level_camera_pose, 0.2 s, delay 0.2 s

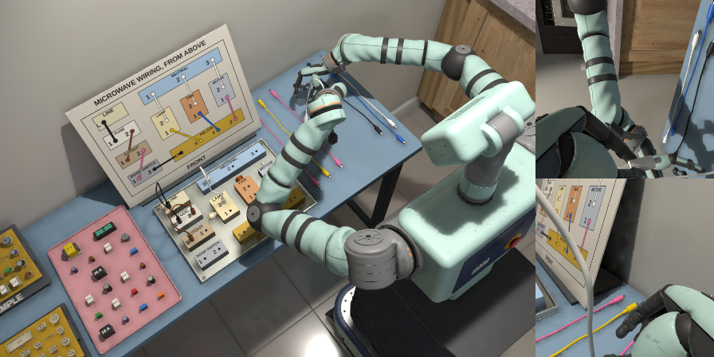R 29 1210 924, -29 77 -58, -90 0 44, 11, tips 12 22 104, 13 56 105, 6 36 63. L 82 1067 818, -40 74 54, -76 6 -65, 2, tips 13 -29 104, 14 -48 106, 6 -38 53. Base. Camera 1289, -6 88 47, 100 6 0
R507802481471577442410500544011t500500500i500500500m500500500 L520767455460574554424506435002t500500500i500500500m500500500 B500500500

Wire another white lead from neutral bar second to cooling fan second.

R508802482471577442410500544012 L520760455460574554424506435000t501489496i501510497
